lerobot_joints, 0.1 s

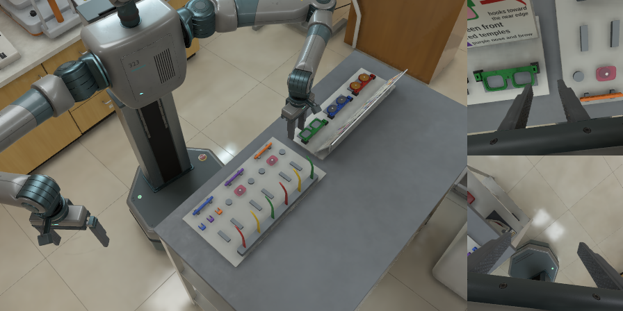R joints 112 73 -98 109 -79 101 -103, 503 -468 266, 0 0 -100, -64 -77 0, 128. L joints 80 66 -92 125 81 -84 69, 473 351 66, 0 0 -100, 17 -99 0, 48. Torso joints 737. Base. Camera 1179 -359 1316, -50 30 -81, 59 80 -7
{"right_j1.pos": 112.4, "right_j2.pos": 73.1, "right_j3.pos": -97.8, "right_j4.pos": 109.2, "right_j5.pos": -79.2, "right_j6.pos": 100.5, "right_j7.pos": -103.3, "right_grip.pos": 100, "left_j1.pos": 80.4, "left_j2.pos": 66.4, "left_j3.pos": -91.5, "left_j4.pos": 124.5, "left_j5.pos": 80.7, "left_j6.pos": -83.6, "left_j7.pos": 68.5, "left_grip.pos": 37, "t1.pos": 737.4, "forward.pos": 0.0, "left.pos": 0.0, "turn_left.pos": 0.0}

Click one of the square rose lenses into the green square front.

{"right_j1.pos": 112.4, "right_j2.pos": 73.2, "right_j3.pos": -97.8, "right_j4.pos": 109.3, "right_j5.pos": -79.2, "right_j6.pos": 100.5, "right_j7.pos": -103.3, "right_grip.pos": 100, "left_j1.pos": 80.3, "left_j2.pos": 57.1, "left_j3.pos": -91.5, "left_j4.pos": 125.7, "left_j5.pos": 80.0, "left_j6.pos": -85.0, "left_j7.pos": 78.9, "left_grip.pos": 37, "t1.pos": 737.6, "forward.pos": 0.1, "left.pos": 0.0, "turn_left.pos": 0.0}
